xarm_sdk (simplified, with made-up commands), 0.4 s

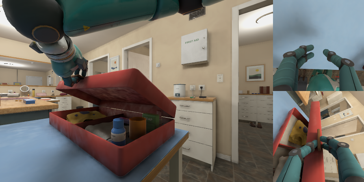R 603 104 218, 96 5 -27, 27 -32 91, 5, tips 0 -8 145, 12 11 146, -12 17 146. L 353 435 198, -1 0 -100, 60 -80 -1, 24, tips 0 21 146, 12 -20 147, -12 -20 146. Base. Head -12 0. Camera 182 -18 169, 98 -21 0, -21 -98 0
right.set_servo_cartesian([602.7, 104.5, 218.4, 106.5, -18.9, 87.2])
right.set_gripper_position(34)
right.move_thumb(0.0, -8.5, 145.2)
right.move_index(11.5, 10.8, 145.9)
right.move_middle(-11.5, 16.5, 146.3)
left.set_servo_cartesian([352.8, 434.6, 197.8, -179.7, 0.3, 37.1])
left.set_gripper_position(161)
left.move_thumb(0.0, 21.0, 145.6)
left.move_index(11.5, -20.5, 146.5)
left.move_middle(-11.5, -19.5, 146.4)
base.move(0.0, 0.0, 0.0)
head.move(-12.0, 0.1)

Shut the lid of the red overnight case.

right.set_servo_cartesian([603.7, 102.6, 216.2, 106.4, -18.8, 86.7])
right.set_gripper_position(0)
right.move_thumb(0.0, 9.4, 135.7)
right.move_index(11.5, -4.1, 140.0)
right.move_middle(-11.5, 1.6, 140.3)
left.set_servo_cartesian([352.7, 434.0, 198.0, -179.7, 0.2, 37.1])
left.set_gripper_position(162)
left.move_thumb(0.0, 21.6, 146.0)
left.move_index(11.5, -20.1, 146.4)
left.move_middle(-11.5, -19.8, 146.5)
base.move(0.0, 0.1, 0.0)
